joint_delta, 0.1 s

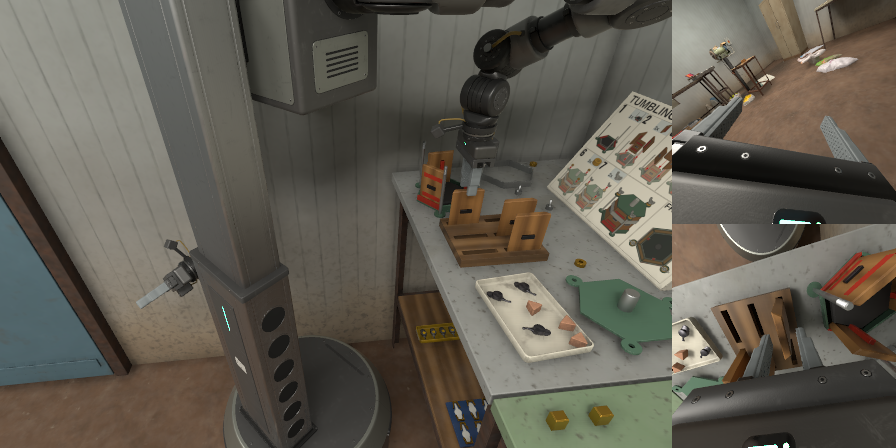R joints 86 37 -125 125 -59 -23 -146, 363 -264 975, -1 0 -100, 66 75 0, 34. L joints -4 -4 137 16 59 39 -159, -285 219 747, -99 -1 -14, 8 77 -63, 110. Torso joints 930. Base. Camera -393 -610 1422, 56 60 -57, 71 -71 -5

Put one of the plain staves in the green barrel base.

R484500499485510490485500 L500500499500500500501500 B500500500
